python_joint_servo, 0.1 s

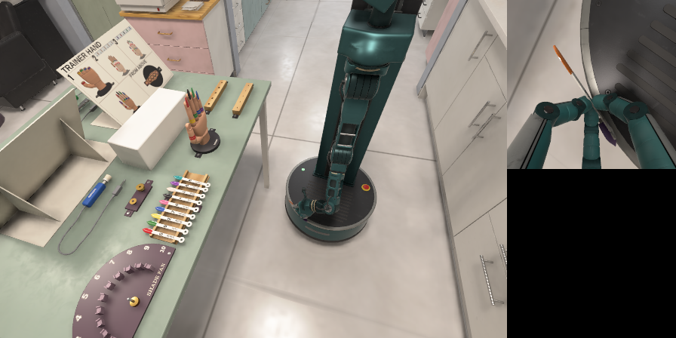R joints -10 -1 43 -63 -77 -54, 231 -123 276, -14 -38 -91, -13 92 -37, 0, tips 0 -7 152, 9 5 153, -6 3 152. Torso joints 387. Base. Camera 922 9 1556, -54 -30 -79, -41 91 -7
arm.servo_j([-0.177, -0.022, 0.753, -1.102, -1.339, -0.940])
arm.gripper.move(0.000)
arm.move_thumb(0.000, -0.007, 0.152)
arm.move_index(0.009, 0.005, 0.153)
arm.move_middle(-0.006, 0.003, 0.152)
torso.move(0.387)
base.move(0.000, 0.000, 0.000)

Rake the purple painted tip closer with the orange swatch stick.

arm.servo_j([-0.153, 0.008, 0.714, -1.121, -1.322, -0.939])
arm.move_thumb(0.000, 0.005, 0.145)
arm.move_index(-0.009, -0.005, 0.142)
arm.move_middle(0.008, -0.005, 0.142)
